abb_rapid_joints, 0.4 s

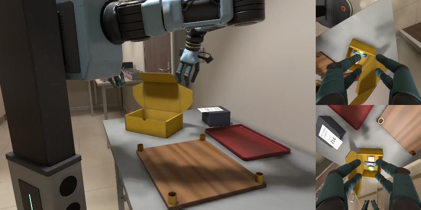R joints 102 68 -104 121 95 -67 -127, 444 -193 261, 16 28 -95, -99 3 -16, 32, tips 18 -24 131, 19 24 131, -19 24 131, -19 -24 131. L joints 100 67 -109 117 96 -59 -107, 454 198 225, 16 -33 -93, 90 45 -1, 32, tips 19 24 131, 19 -24 131, -19 -24 131, -19 24 131. Torso joints 783. Base. Camera -457 -640 401, 81 54 -24, 54 -84 -4
T_ROB_R: MoveAbsJ [102.4,67.5,-103.9,120.8,95.4,-66.8,-127.4], vmax, fine, tool0;
T_ROB_R: g_MoveTo 31.7;
T_ROB_R: Set_thumb [18.5,-23.9,131.4];
T_ROB_R: Set_index [18.6,23.9,131.3];
T_ROB_R: Set_middle [-18.6,23.9,131.0];
T_ROB_R: Set_ring [-18.6,-24.1,131.1];
T_ROB_L: MoveAbsJ [100.3,67.4,-109.2,117.1,95.7,-58.8,-106.7], vmax, fine, tool0;
T_ROB_L: g_MoveTo 31.6;
T_ROB_L: Set_thumb [18.6,23.7,131.1];
T_ROB_L: Set_index [18.6,-24.1,131.2];
T_ROB_L: Set_middle [-18.6,-23.8,130.9];
T_ROB_L: Set_ring [-18.6,24.0,131.1];
Set_torso [783.2];
Set_base [0.0,0.0,0.0];

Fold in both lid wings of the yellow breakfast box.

T_ROB_R: MoveAbsJ [98.6,56.1,-101.3,96.8,109.4,-66.8,-142.6], vmax, fine, tool0;
T_ROB_R: g_MoveTo 32.4;
T_ROB_R: Set_index [18.6,24.8,130.5];
T_ROB_R: Set_middle [-18.6,24.0,130.6];
T_ROB_R: Set_ring [-18.6,-24.2,130.6];
T_ROB_L: MoveAbsJ [101.1,55.2,-104.7,96.3,111.1,-65.6,-143.2], vmax, fine, tool0;
T_ROB_L: g_MoveTo 31.7;
T_ROB_L: Set_thumb [18.6,24.7,131.0];
T_ROB_L: Set_index [18.6,-23.9,131.0];
T_ROB_L: Set_middle [-18.6,-24.7,130.8];
T_ROB_L: Set_ring [-18.6,25.0,131.0];
Set_torso [781.9];
Set_base [0.1,0.2,0.0];
